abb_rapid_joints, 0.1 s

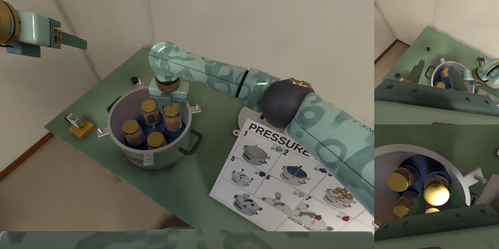R joints 75 -4 -78 60 100 -110 -72, 505 53 146, 0 0 -100, -17 -99 0, 55. L joints 80 70 -58 128 88 -85 -111, 511 273 393, 71 -18 -68, -24 -97 0, 59. Torso joints 354. Base. Head 0 56. Camera 131 1 619, 56 0 -83, 0 -100 0
T_ROB_R: MoveAbsJ [74.5,-4.3,-78.5,60.4,100.3,-110.0,-72.4], vmax, fine, tool0;
T_ROB_R: g_MoveTo 55.1;
T_ROB_L: MoveAbsJ [79.9,69.7,-58.4,127.7,88.1,-84.5,-111.3], vmax, fine, tool0;
T_ROB_L: g_MoveTo 59.1;
Set_torso [354.4];
Set_base [0.0,0.0,0.0];
Set_head [0.0,56.1];

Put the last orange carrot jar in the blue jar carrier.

T_ROB_R: MoveAbsJ [73.8,-4.1,-78.4,59.2,98.8,-108.7,-74.2], vmax, fine, tool0;
T_ROB_R: g_MoveTo 45.0;
T_ROB_L: MoveAbsJ [79.8,69.8,-58.4,127.8,88.1,-84.5,-111.3], vmax, fine, tool0;
Set_base [0.1,0.1,0.0];
